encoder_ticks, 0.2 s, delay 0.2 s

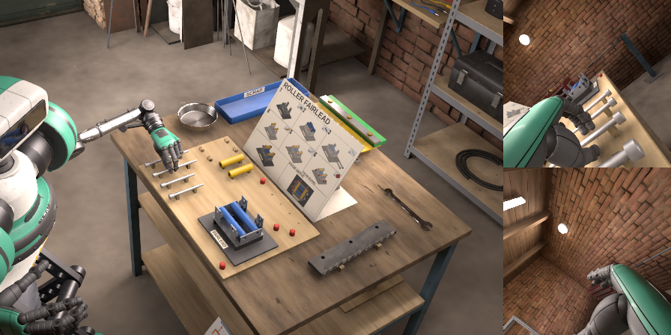R joints 24 36 62 140 80 -83 88, 317 -368 574, 64 76 12, 75 -65 11, 96, tips 15 -12 123, 21 106 124, 4 106 125, -13 107 122, -28 104 102. L joints -10 39 50 65 102 -99 -99, 298 548 37, 37 -34 -86, -56 66 -50, 22, tips 15 -28 125, 24 -65 125, 6 -65 126, -10 -40 66, -22 -39 60. Torso joints 299. Base. Camera 645 -966 1417, -4 75 -66, 99 12 8
2324,2453,2755,3636,2962,1100,3053,96,15,-12,123,21,106,124,4,106,125,-13,107,122,-28,104,102,1934,2489,2614,2793,3208,926,919,22,15,-28,125,24,-65,125,6,-65,126,-10,-40,66,-22,-39,60,299,0,0,2048

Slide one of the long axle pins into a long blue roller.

2324,2453,2756,3636,2962,1100,3053,96,15,-12,123,21,106,124,4,106,125,-13,107,122,-28,104,102,1933,2491,2617,2793,3209,924,920,10,15,-34,125,24,-60,125,6,-59,126,-10,-40,66,-21,-39,60,299,0,0,2048
